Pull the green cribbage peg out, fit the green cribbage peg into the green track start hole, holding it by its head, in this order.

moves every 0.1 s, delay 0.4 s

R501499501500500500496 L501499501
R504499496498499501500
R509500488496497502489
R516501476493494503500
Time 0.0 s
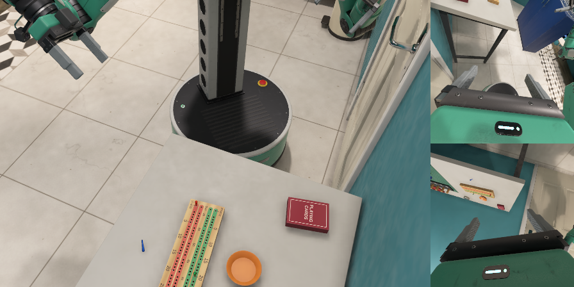C552 R434639410564565458518540590110e397668498 L579645470435562457428466561110e625692538

R523502466490491505489
R529504458487489507500 L500500501
R533505454486488508489
R535505452486488509500e502483464
R535505452485488511489e505481461
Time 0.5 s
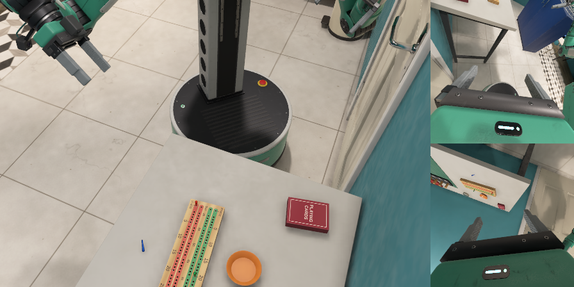C552 R439639402564564458511547588086e397667495 L579645470435562457428466561110e625692538

R535507452486488514500e507479459
R534508453487489516489e512479457
R534510452487489518500e519482455
R533512452488488519489e528487453
R532513453490487522500e537490451
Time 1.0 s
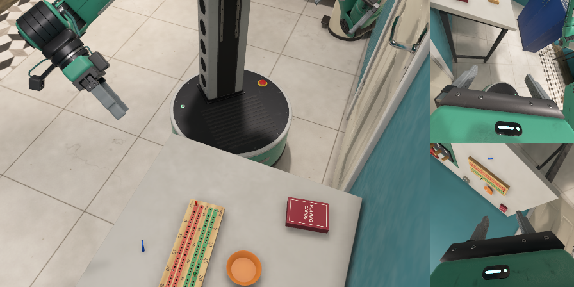C552 R456643377563565457483566574063e397658478 L579645470435562457428466561110e625692538

R532515453491487524489e544490451
R531517453492487526500e547488454
R530520454493486528494e551486456
R527522456494485529500e552484460
R524525458495484529500e553483465
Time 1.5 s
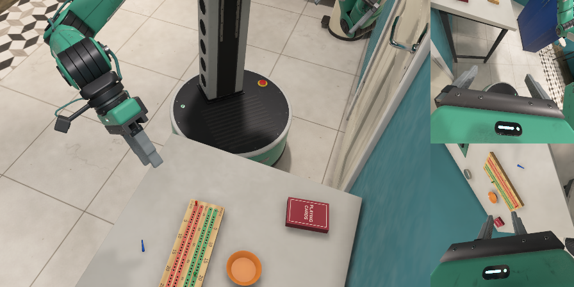C552 R473650352548576456445565553031e408649454 L579645470435562457428466561110e625692538

R519526463497485527500
R515527469498486525500
R509524476498488521500
R505521483499490516500
R502515489499492511500
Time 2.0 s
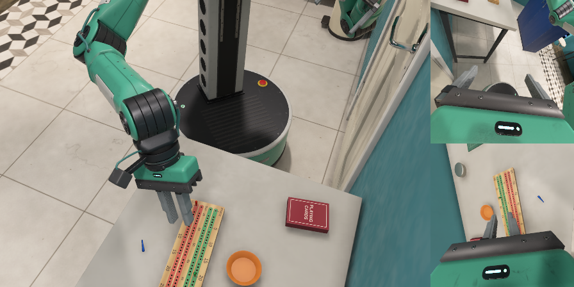C552 R486661330521588458412536530024e434642433 L579645470435562457428466561110e625692538

R501510494499495508500
R500506498499497505500
hold
R500500501
hold
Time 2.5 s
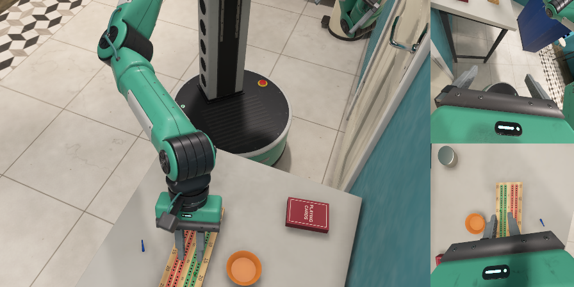C552 R490674318499591458400503509024e451636425 L579645470435562457428466561110e625692538

hold
hold
hold
R501498502
R501497503
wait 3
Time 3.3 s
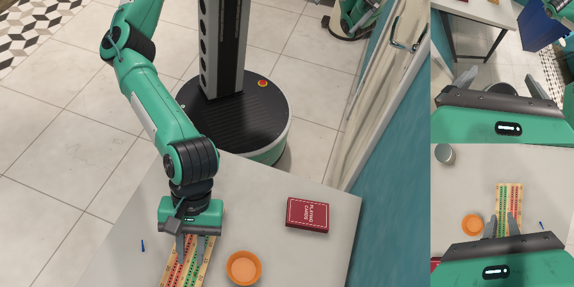C552 R490676317497591458400500507024e452636424 L579645470435562457428466561110e625692538

R503505499
R505512496500500501492
R505516494
R503516493500500501500
R501513494
R500508496
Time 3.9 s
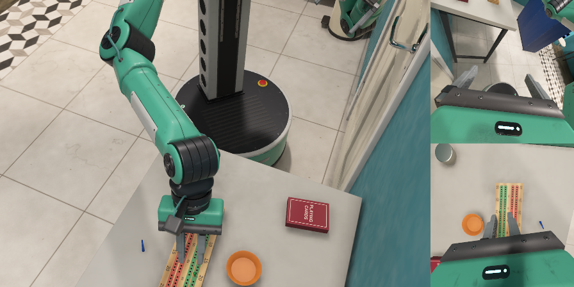C552 R491676317497591458400500507024e452636424 L579645470435562457428466561110e625692538

R500504499
R501502501
hold
R500499501
R500498501500500500484
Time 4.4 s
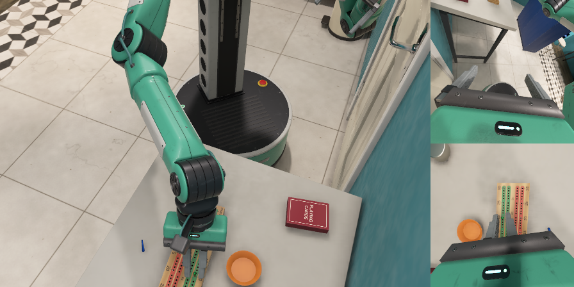C552 R492684314496591458400499507016e459636423 L579645470435562457428466561110e625692538

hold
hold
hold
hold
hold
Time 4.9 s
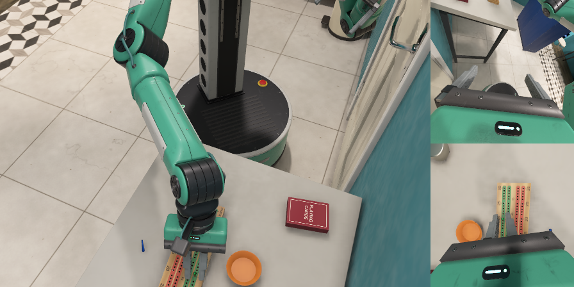C552 R492685313496591458400499507010e460636423 L579645470435562457428466561110e625692538

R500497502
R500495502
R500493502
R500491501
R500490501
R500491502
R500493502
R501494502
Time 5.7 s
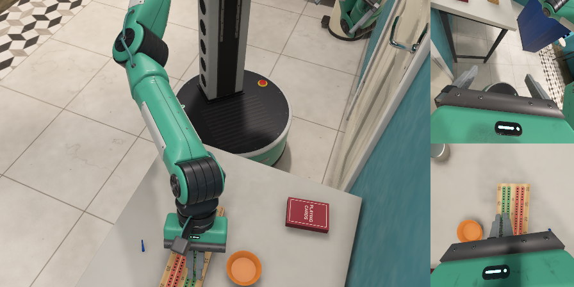C552 R492684313496591458400499507005e459635423 L579645470435562457428466561110e625692538

hold
hold
R500498501
hold
R500498503
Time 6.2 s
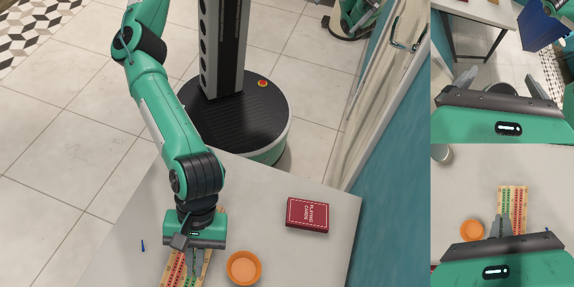C552 R492681313496591458400499507004e459634423 L579645470435562457428466561110e625692538

R503496511
R505494520e486513507
R508493531e479518511
R510494539500500500500
R511494543
R512496544500500500500
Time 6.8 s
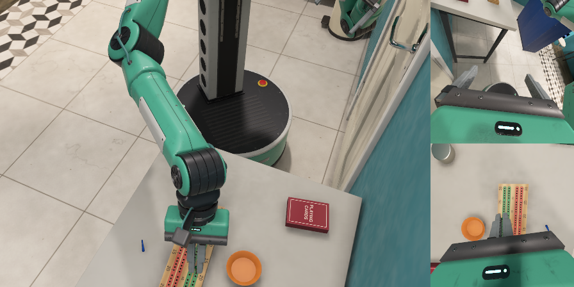C552 R493680315496591458400499507004e457635423 L579645470435562457428466561110e625692538

R512498543
R512500542500500501500
R510502535e490510509
R507504527e495510507
R504505516
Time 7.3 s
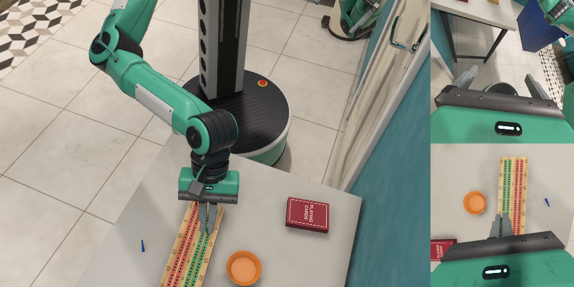C552 R498677334496590457400499507004e443643430 L579645470435562457428466561110e625692538

R502504508
R501504503
R501503502
R501502502
R500501501
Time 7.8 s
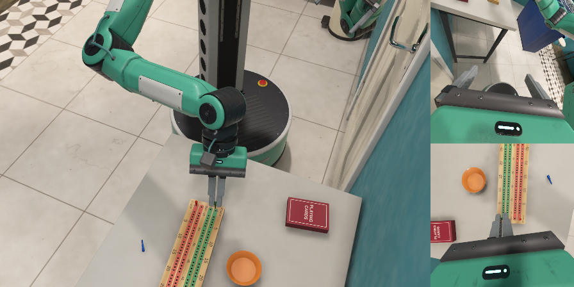C552 R502679349495590457400498507004e437648434 L579645470435562457428466561110e625692538

R500500501
hold
hold
R500499500
R501500500499500500500
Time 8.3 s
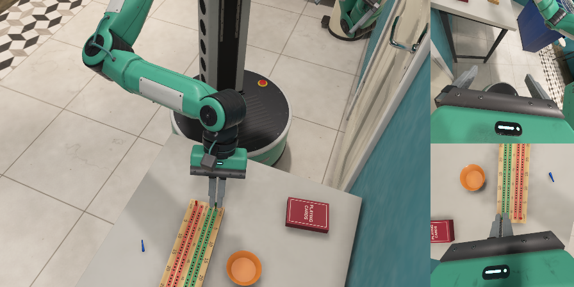C552 R502681350495590457400498507004e437649435 L579645470435562457428466561110e625692538

R501501500
hold
R500500501
R500501502
R500503501
R500504501
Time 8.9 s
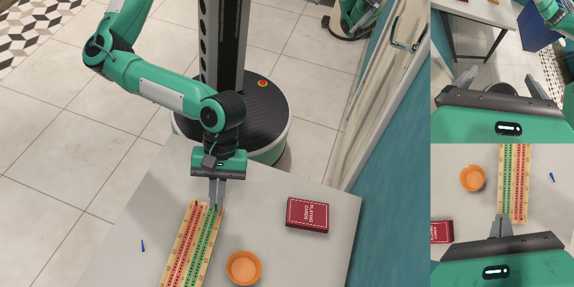C552 R502682349495590456400498507004e437649435 L579645470435562457428466561110e625692538

R500504501
R500504501
hold
R500501501
hold
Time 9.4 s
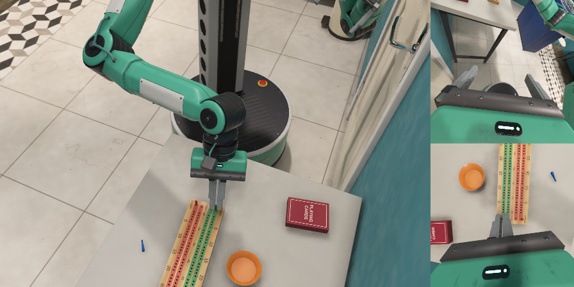C552 R502683349495590456400498507004e437649435 L579645470435562457428466561110e625692538

hold
hold
R500501501500500500514
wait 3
R501494503
R501487504
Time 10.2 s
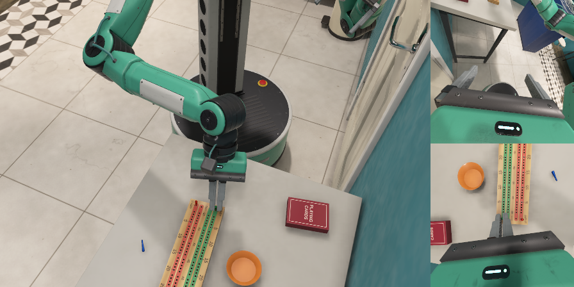C552 R502684349495590456400498507011e437650435 L579645470435562457428466561110e625692538

R501477506500500500517
R501467508
R500461510500500500540e500490495
R501460510500500500525e502490494
R501465509e503490494
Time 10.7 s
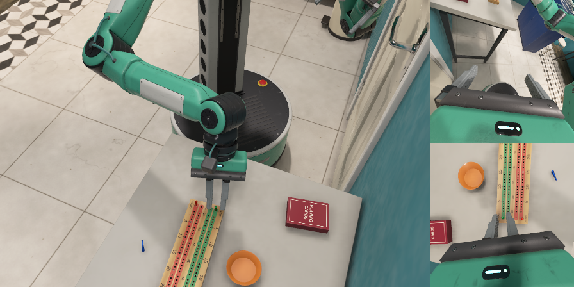C552 R502682350495590456400498507018e436649435 L579645470435562457428466561110e625692538

R501476506
R500486504
R500494502
hold
hold
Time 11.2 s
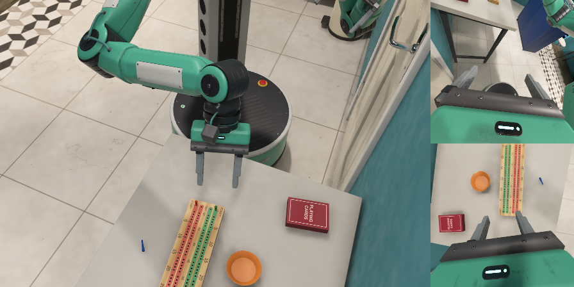C552 R503665354495590456400498507060e436644433 L579645470435562457428466561110e625692538

hold
hold
hold
hold
hold
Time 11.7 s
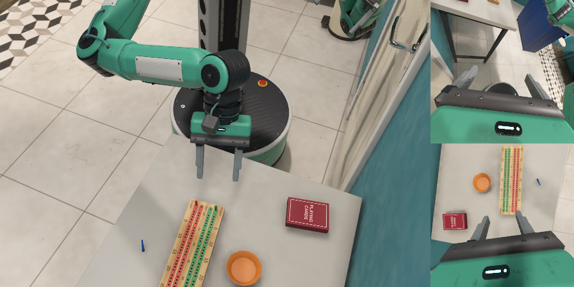C552 R503661355495590456400498507060e436643432 L579645470435562457428466561110e625692538

hold
hold
hold
hold
hold
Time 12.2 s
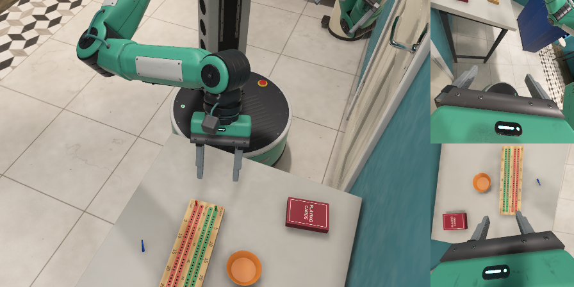C552 R503661355495590456400498507060e436643432 L579645470435562457428466561110e625692538

done
